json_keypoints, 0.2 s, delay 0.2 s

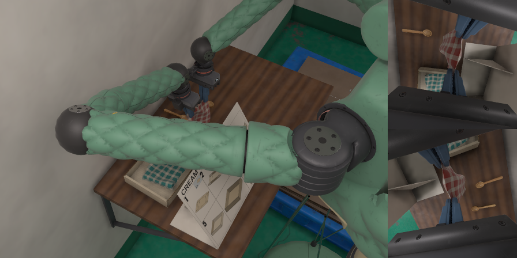R 664 43 211, -17 12 -98, 97 21 -15, 3. L 644 132 212, -12 -17 -98, -96 -22 15, 3. Base. Camera -150 799 1534, 45 -39 -81, -66 -75 -1
{"right": {"points": [684.7, 29.1, 328.7, 652.7, 40.9, 213.1, 674.8, 45.9, 209.7]}, "left": {"points": [658.3, 152.2, 329.2, 633.1, 129.3, 213.5, 655.3, 134.3, 210.0]}, "base": [0.0, 0.0, 0.000]}

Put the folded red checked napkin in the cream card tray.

{"right": {"points": [662.3, 104.4, 324.9, 617.9, 111.8, 213.0, 640.7, 117.6, 207.0]}, "left": {"points": [632.0, 224.7, 325.0, 595.5, 199.6, 212.8, 618.5, 205.5, 206.6]}, "base": [0.0, -0.1, 0.000]}
